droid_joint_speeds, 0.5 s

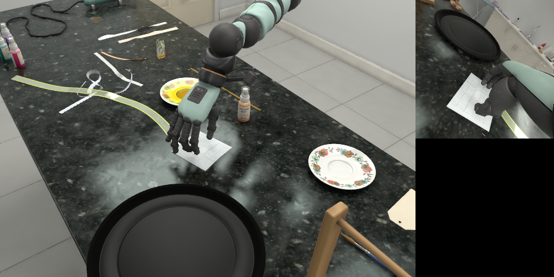R joints -26 17 79 8 -59 -1, 532 250 29, 0 0 -100, 95 32 0, 45, tips 15 17 124, 23 78 125, 5 78 125, -16 106 122, -40 102 103. Torso joints 521. Base. Camera 908 834 624, -43 -63 -65, -83 56 -1

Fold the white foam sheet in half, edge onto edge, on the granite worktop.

[-0.02, 0.00, -0.10, 0.06, 0.10, 0.01, 0.53, 0.000, 0.000, 0.000, 0.000, 0.000, 0.000, 0.000, 0.000, 0.000, 0.000, 0.000, 0.000, 0.000, 0.000, 0.000, 0.000, 0.000, 0.000, 0.000]
